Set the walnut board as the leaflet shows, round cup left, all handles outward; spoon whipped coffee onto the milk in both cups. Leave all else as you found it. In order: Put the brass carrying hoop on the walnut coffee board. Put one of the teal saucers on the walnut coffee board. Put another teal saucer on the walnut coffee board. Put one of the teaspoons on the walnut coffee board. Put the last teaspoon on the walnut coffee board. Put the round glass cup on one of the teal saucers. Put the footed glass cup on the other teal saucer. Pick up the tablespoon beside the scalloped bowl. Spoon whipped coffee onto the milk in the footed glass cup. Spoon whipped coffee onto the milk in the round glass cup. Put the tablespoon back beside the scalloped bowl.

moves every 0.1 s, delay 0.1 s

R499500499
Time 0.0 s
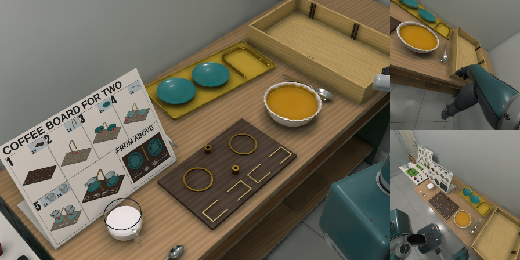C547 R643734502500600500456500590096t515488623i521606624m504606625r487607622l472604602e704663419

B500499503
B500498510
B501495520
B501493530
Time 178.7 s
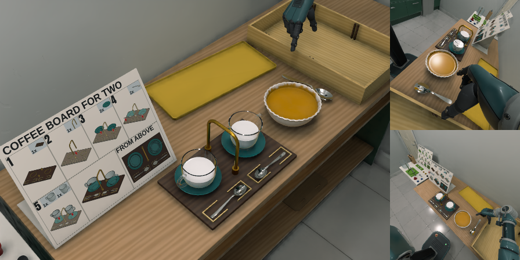C547 R584725559524597494431512429072t515487623i515606624m506543575r490540566l479539560e655666540

hold
hold
R499509499t500511502i500495502
R498518499t500516502i500489502
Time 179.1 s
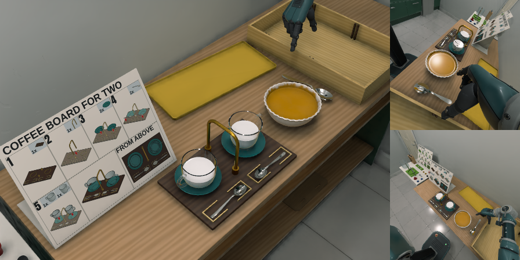C547 R583725559523597494431512429072t515487623i515606624m506543575r490540566l479539560e655666540

R496525499t500516499i500489502
R496526499t500512494i500489499
R496527499t500510487i500490492
R497527499t501510484i500489488
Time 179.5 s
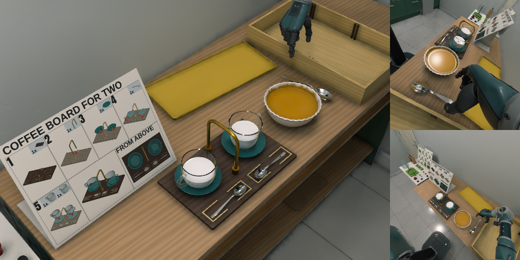C547 R582733560524597494431512429050t515504624i515595626m506543575r490540566l479539560e652670539

R498526499t501509488i501489484
R498525499i501491489
R499525499t500503499i500499502m500500499
R500525499t501510498i501493499m500500497r500500498l501501498
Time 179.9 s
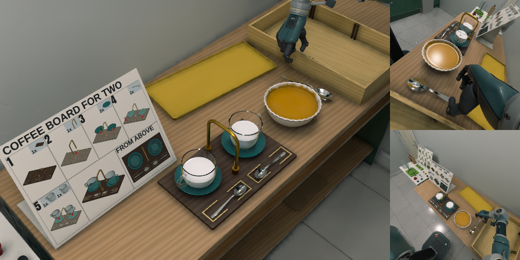C547 R581746560524597494431512428029t516517607i516578609m506543575r490540566l479539560e648675538

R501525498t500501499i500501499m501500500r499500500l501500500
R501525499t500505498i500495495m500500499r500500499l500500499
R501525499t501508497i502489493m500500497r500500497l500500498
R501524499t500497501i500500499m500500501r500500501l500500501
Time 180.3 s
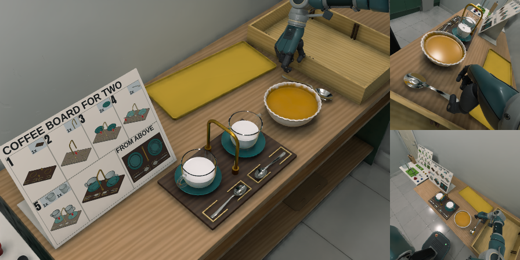C547 R581756560524597494431512428023t516521606i516575609m506543573r490540565l479539559e645680537

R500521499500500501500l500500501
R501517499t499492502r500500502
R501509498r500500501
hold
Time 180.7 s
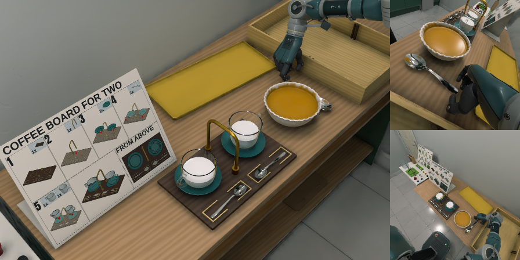C547 R581766561523597494431512428024t516520607i516575608m506543574r490540566l478539559e641685535

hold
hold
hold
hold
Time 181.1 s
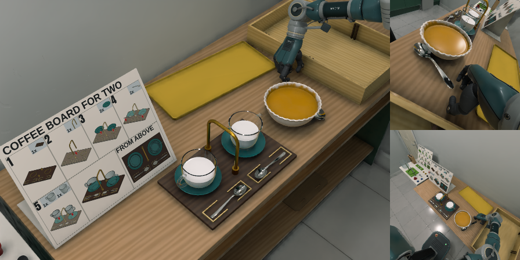C547 R581766561523597494431512428026t516519607i516575608m506543574r490540566l478539560e641685535

hold
R500499497500503500500t501505500i501495500
R501499495499507501500
R501500493498511503500i501495500
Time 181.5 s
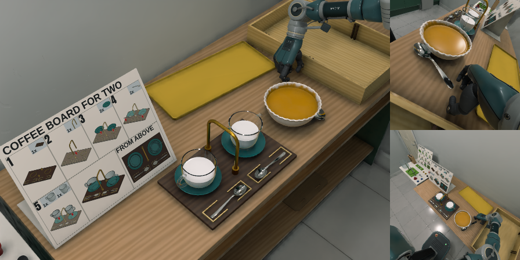C547 R581766561523597494430512429025t516519607i516574608m506543574r490540566l478539559e642685535

R501501491498513504500i500496500
R501501490498515504500
R502500490497516503500t500502500
R501500491497515503500t500500499i501498499
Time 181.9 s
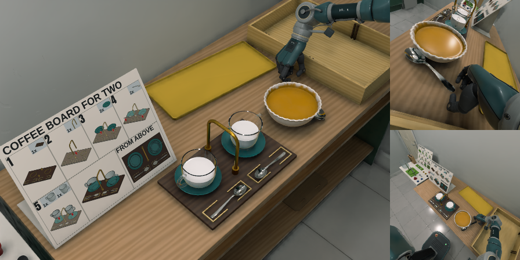C547 R581767558517598487419507442017t517524607i517568608m506543574r490540566l478539560e650685536

R501501491498513503500t500504498i501495498m500500498r500500498l501500498
R500501493499510503500t500499500i500500499m499500500r500501500l501500500
R501500495499506502500t500501501i499502501m500500501r500500501
R500499497499503501500m500500501r500500501l500500501
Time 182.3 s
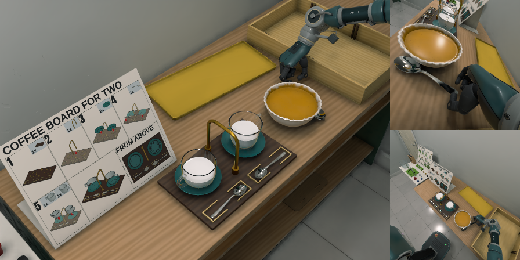C547 R581768554510598482409501458013t517526605i518565606m506543573r490540565l479539559e659685536

hold
hold
R501499498
hold
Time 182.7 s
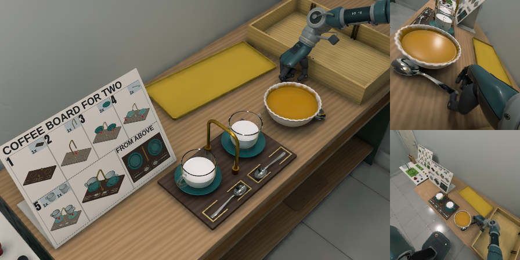C547 R581768554508598480408500461015t517526607i517568608m506543574r490540566l479539560e660686536

hold
hold
R502504493
R504507488
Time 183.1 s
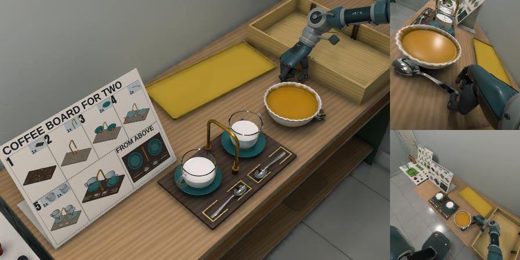C547 R581768554508598480408500461015t517526607i517568608m506543574r490540566l479539560e660685536

R505509486
R504508488
R504508489
R503507492
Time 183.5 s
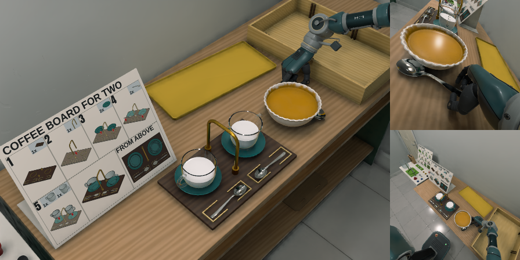C547 R583771550508598480408500461015t517526607i517568608m506543574r490540566l479539560e662686535

R502504495
hold
hold
hold
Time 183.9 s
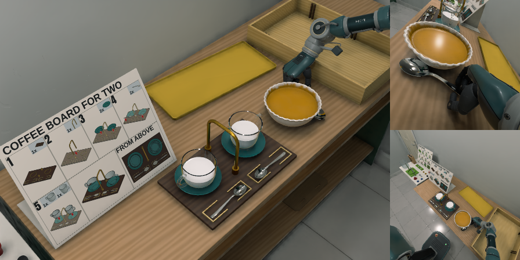C547 R584774548508598480408500461015t517526607i517568608m506543574r490540566l479539560e663687535

hold
hold
hold
R500500499
